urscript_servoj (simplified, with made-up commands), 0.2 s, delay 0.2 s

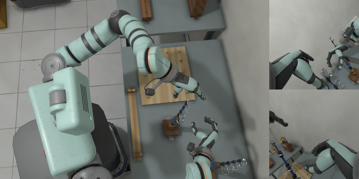R joints 82 97 -55 121 114 -30 80, 515 -174 410, 4 86 -50, 100 -5 -1, 38, tips 13 14 104, 18 64 105, 4 65 105. L joints 115 36 -46 97 100 -97 86, 488 -96 514, 17 -29 -94, -81 51 -30, 55, tips 13 7 104, 13 -84 105, 5 -37 62. Torso joints 178. Base. Camera 225 -274 1305, 12 32 -94, 93 -37 0
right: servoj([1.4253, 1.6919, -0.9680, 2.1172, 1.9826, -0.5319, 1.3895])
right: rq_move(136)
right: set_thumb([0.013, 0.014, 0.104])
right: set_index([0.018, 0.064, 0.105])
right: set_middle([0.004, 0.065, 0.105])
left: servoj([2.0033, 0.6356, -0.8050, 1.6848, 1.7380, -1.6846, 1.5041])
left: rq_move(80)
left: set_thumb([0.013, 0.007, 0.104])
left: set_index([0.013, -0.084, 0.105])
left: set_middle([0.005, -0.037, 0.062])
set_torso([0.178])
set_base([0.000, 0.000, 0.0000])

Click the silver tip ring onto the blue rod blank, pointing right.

right: servoj([1.4243, 1.6926, -0.9680, 2.1177, 1.9827, -0.5302, 1.3880])
right: rq_move(134)
right: set_index([0.018, 0.064, 0.106])
right: set_middle([0.004, 0.065, 0.106])
left: servoj([1.9070, 0.6203, -0.7105, 1.5902, 1.8859, -1.6238, 1.4137])
left: rq_move(163)
left: set_thumb([0.013, -0.012, 0.105])
left: set_index([0.013, -0.065, 0.106])
set_base([0.000, 0.000, 0.0001])
